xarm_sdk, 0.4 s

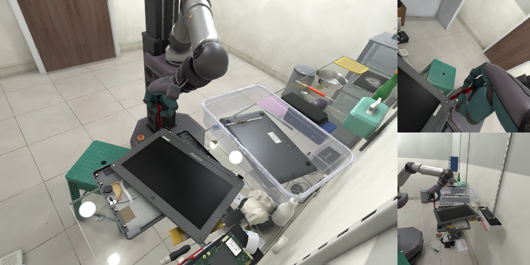R 470 -393 92, -6 -1 -100, -93 -36 6, 1, tips 19 35 107, 19 55 108, 7 45 63, -11 44 56, -22 42 51. Camera 878 -664 503, -48 53 -70, 65 75 12
arm.set_servo_cartesian([469.8, -393.4, 92.1, 176.6, 1.0, -68.9])
arm.set_gripper_position(5)
arm.move_thumb(19.0, 34.7, 106.6)
arm.move_index(19.5, 55.2, 108.0)
arm.move_middle(6.7, 45.3, 63.0)
arm.move_ring(-10.6, 43.6, 56.0)
arm.move_little(-22.1, 42.2, 51.3)

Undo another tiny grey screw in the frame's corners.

arm.set_servo_cartesian([470.1, -392.2, 88.9, 176.6, 1.0, -68.9])
arm.set_gripper_position(0)
arm.move_thumb(19.9, 39.8, 104.5)
arm.move_index(20.0, 50.9, 105.8)
arm.move_middle(6.7, 45.4, 62.9)
arm.move_ring(-10.8, 43.7, 55.6)
arm.move_little(-21.7, 42.2, 51.4)
